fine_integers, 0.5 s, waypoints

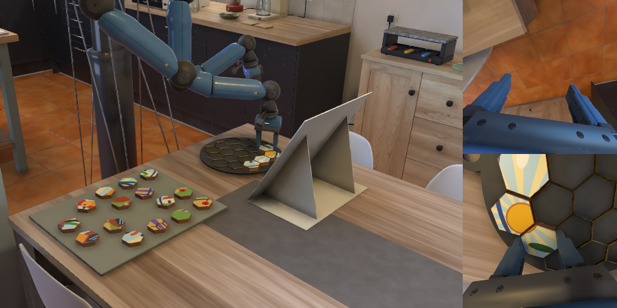R 514 178 771, 0 0 -100, -93 -37 0, 53. L 276 466 864, 14 17 -97, -79 62 0, 94. Base. Camera 1376 -1329 1568, -51 75 -43, 82 57 3
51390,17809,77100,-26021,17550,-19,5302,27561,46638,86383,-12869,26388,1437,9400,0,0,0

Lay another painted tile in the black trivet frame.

51424,17723,78200,-26008,17569,6,6602,27573,46620,86386,-12870,26388,1439,9400,-11,1,-1
